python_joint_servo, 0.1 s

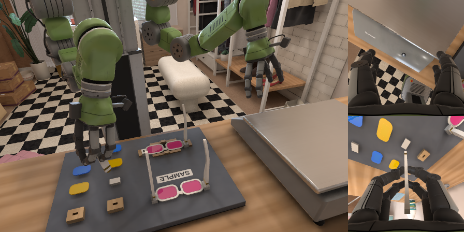R joints -7 -8 71 64 88 160 87, 546 -223 134, 14 -30 -94, 95 32 3, 0, tips 18 -7 145, 18 8 146, -18 4 145, -18 -5 145. L joints 17 -16 80 67 127 140 -146, 549 334 169, 34 11 -93, 26 -97 -1, 126, tips 18 74 147, 18 -74 147, -18 -74 147, -18 74 147. Torso joints 676. Base. Camera 954 -217 469, -74 39 -55, 49 87 -4
right.servo_j([-0.124, -0.148, 1.231, 1.114, 1.544, 2.790, 1.523])
right.gripper.move(0.000)
right.move_thumb(0.018, -0.007, 0.145)
right.move_index(0.018, 0.008, 0.146)
right.move_middle(-0.018, 0.004, 0.145)
right.move_ring(-0.018, -0.005, 0.145)
left.servo_j([0.298, -0.286, 1.400, 1.169, 2.209, 2.438, -2.542])
left.gripper.move(0.126)
left.move_thumb(0.018, 0.074, 0.147)
left.move_index(0.018, -0.074, 0.147)
left.move_middle(-0.018, -0.074, 0.147)
left.move_ring(-0.018, 0.074, 0.147)
torso.move(0.676)
base.move(0.000, 0.000, 0.000)

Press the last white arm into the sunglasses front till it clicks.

right.servo_j([-0.181, -0.258, 1.218, 1.310, 1.677, 2.703, 1.389])
right.move_thumb(0.018, 0.022, 0.126)
right.move_index(0.018, -0.033, 0.114)
right.move_middle(-0.018, -0.036, 0.112)
right.move_ring(-0.018, 0.034, 0.113)
left.servo_j([0.298, -0.286, 1.399, 1.170, 2.210, 2.436, -2.541])
